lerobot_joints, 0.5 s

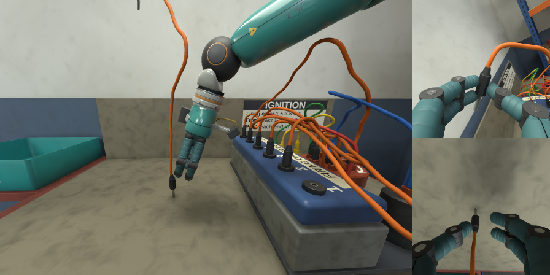R joints 113 41 -103 93 -72 47 73, 498 18 928, 10 31 -95, -99 11 -7, 24, tips 0 -21 145, 12 20 147, -12 20 146. L joints 75 65 -26 92 124 -40 24, 586 124 1325, 45 -89 -1, -74 -37 -56, 8, tips 0 15 145, 12 -10 146, -12 -12 146. Torso joints 469. Base. Head -4 13. Camera 201 -7 1071, 97 -7 -23, -7 -100 0
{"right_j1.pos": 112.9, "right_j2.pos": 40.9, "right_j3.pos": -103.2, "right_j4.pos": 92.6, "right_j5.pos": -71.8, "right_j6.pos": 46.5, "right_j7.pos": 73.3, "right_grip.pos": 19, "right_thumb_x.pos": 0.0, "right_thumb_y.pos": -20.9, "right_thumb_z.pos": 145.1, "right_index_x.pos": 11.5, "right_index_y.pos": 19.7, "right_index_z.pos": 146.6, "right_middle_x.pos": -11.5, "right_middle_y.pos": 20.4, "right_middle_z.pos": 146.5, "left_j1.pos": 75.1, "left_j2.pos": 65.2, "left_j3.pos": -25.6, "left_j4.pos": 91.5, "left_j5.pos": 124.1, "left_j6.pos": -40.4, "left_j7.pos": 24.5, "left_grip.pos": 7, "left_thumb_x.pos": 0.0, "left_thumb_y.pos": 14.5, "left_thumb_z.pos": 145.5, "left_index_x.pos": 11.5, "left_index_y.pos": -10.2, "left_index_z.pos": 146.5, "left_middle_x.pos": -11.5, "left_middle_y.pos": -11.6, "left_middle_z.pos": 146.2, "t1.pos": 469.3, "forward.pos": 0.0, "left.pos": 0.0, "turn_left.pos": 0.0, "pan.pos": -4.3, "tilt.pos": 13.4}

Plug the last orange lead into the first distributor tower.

{"right_j1.pos": 112.9, "right_j2.pos": 40.9, "right_j3.pos": -103.2, "right_j4.pos": 92.7, "right_j5.pos": -71.8, "right_j6.pos": 46.5, "right_j7.pos": 73.3, "right_grip.pos": 20, "right_thumb_x.pos": 0.0, "right_thumb_y.pos": -21.7, "right_thumb_z.pos": 145.1, "right_index_x.pos": 11.5, "right_index_y.pos": 20.5, "right_index_z.pos": 146.8, "right_middle_x.pos": -11.5, "right_middle_y.pos": 20.6, "right_middle_z.pos": 146.6, "left_j1.pos": 75.1, "left_j2.pos": 65.2, "left_j3.pos": -25.6, "left_j4.pos": 91.6, "left_j5.pos": 124.1, "left_j6.pos": -40.3, "left_j7.pos": 24.6, "left_grip.pos": 0, "left_thumb_x.pos": 0.0, "left_thumb_y.pos": 1.3, "left_thumb_z.pos": 139.7, "left_index_x.pos": 11.5, "left_index_y.pos": -0.8, "left_index_z.pos": 142.5, "left_middle_x.pos": -11.5, "left_middle_y.pos": -1.5, "left_middle_z.pos": 142.1, "t1.pos": 469.3, "forward.pos": 0.0, "left.pos": 0.0, "turn_left.pos": 0.0, "pan.pos": -4.3, "tilt.pos": 13.4}
